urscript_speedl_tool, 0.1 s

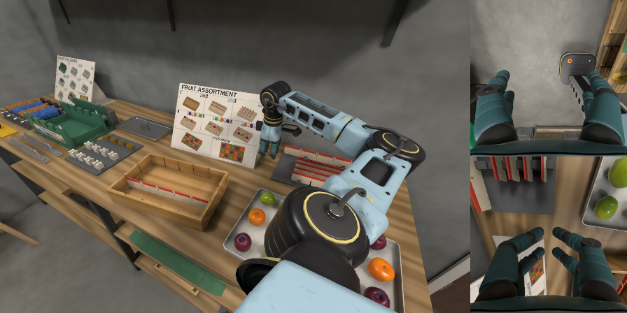R 124 427 573, 5 99 11, -38 12 -92, 12, tips 19 -14 131, 19 13 131, -19 13 131, -19 -14 131. L -417 261 -302, 0 100 0, 46 0 89, 112, tips 19 66 131, 19 -66 131, -19 -66 131, -19 66 131. Base. Head -62 38. Camera 558, 0 61 79, 100 0 0

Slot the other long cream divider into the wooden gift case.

speedl(in_tool([0.175, -0.153, 0.020, 0.00, 0.00, 0.00]), a=5) # right
rq_move(229) # right
set_thumb([0.000, 0.000, 0.000]) # right
set_index([0.000, 0.000, 0.000]) # right
set_middle([0.000, 0.000, 0.000]) # right
set_ring([0.000, 0.000, 0.000]) # right
speedl(in_tool([0.000, 0.000, 0.000, 0.00, 0.00, 0.00]), a=5) # left
rq_move(0) # left
set_thumb([0.000, 0.000, 0.000]) # left
set_index([0.000, 0.000, 0.000]) # left
set_middle([0.000, 0.000, 0.000]) # left
set_ring([0.000, 0.000, 0.000]) # left
set_base([0.000, 0.000, 0.00])
set_head([0.00, 0.00])
